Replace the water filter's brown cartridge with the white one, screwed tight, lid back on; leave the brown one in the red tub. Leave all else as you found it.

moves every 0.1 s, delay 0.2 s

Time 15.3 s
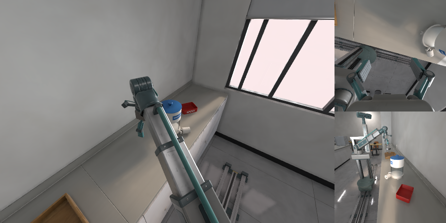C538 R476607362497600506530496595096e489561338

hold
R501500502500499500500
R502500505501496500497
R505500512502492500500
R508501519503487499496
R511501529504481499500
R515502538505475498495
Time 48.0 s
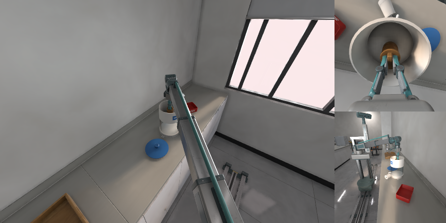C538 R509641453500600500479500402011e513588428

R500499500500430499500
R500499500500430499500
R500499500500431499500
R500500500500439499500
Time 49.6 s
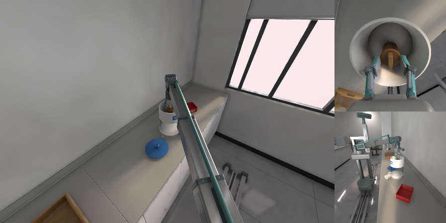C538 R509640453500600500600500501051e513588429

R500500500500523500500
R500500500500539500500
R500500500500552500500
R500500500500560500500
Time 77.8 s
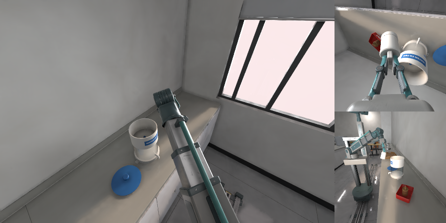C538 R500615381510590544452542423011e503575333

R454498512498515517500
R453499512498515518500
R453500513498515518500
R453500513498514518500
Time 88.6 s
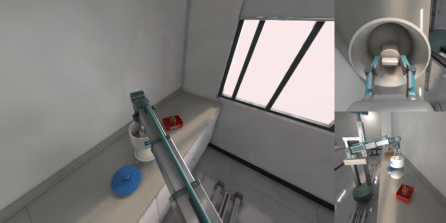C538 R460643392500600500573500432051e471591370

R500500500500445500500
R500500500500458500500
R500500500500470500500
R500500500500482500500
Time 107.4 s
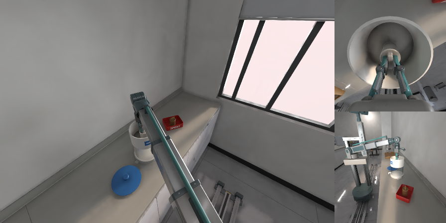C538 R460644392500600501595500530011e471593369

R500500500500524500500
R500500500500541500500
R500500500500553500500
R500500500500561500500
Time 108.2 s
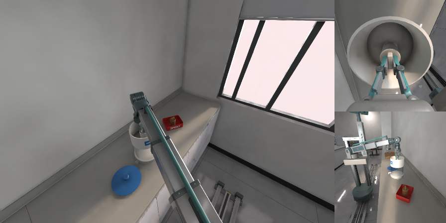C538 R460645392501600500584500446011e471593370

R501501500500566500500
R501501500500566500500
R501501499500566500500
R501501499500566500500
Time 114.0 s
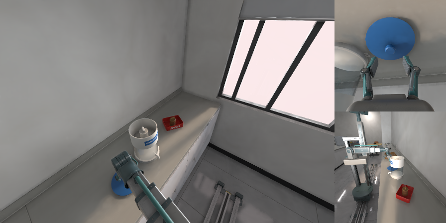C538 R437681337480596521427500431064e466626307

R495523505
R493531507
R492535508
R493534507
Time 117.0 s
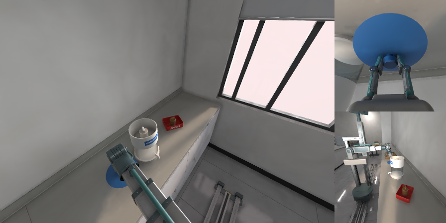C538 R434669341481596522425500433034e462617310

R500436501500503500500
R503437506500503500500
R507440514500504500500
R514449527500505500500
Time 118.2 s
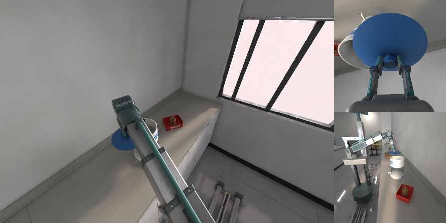C538 R447625368484596524416500446034e470579335

R524504547500505500500
R518512533500504500500
R511520519
R504521508
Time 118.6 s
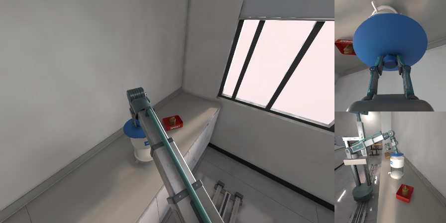C538 R457625387486596525412500452034e476579352

R501518503
R500513501
R500511500
hold
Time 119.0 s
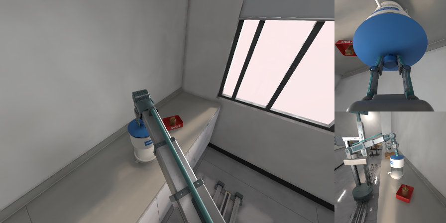C538 R459632392486596526411500454034e478584356

hold
hold
R500500500500500500500
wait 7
R500500500500500500529
hold
hold
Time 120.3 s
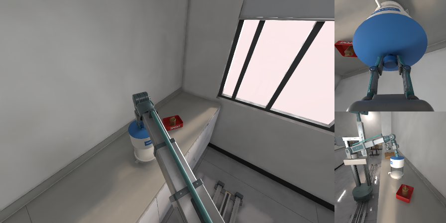C538 R459634392487596526411500454034e478586356

hold
hold
hold
hold
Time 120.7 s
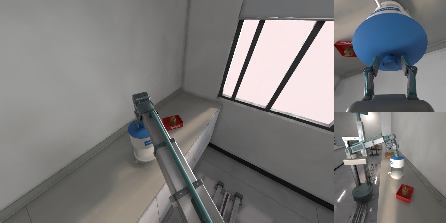C538 R459634392487596526411500454061e478586356

R501497499
R501493497
R503481494
R505468490500500500512
R509458482
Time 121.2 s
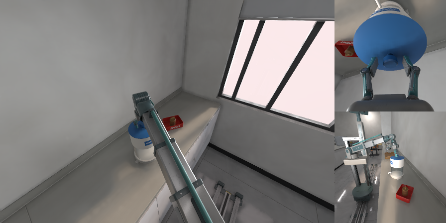C538 R460633392487596526411500454063e478586355

R514454472500500500528
R519459464
R521468460500500500528
R519478464
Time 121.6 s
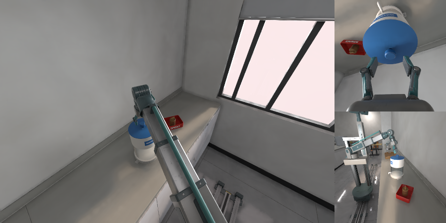C538 R462621387487596526411500454068e481575350

R514487473
R508493484
hold
R501499498
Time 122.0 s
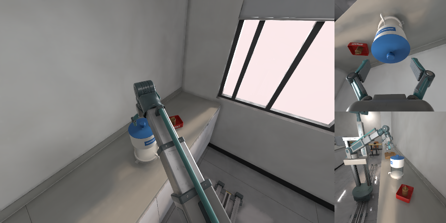C538 R469612374486596526411500454096e487568339

hold
hold
hold
hold
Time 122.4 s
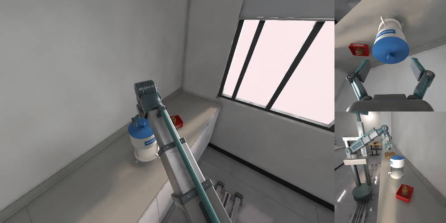C538 R470611372487596526411500454096e488567337

hold
hold
hold
hold
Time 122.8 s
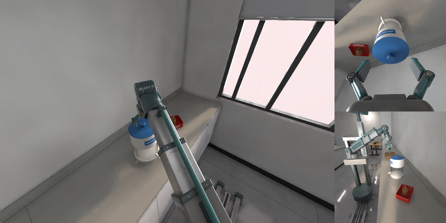C538 R470611372487596526411500454096e488567337

hold
hold
hold
hold
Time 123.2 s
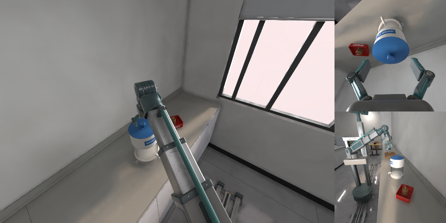C538 R470611372487596526411500454096e488567337

done
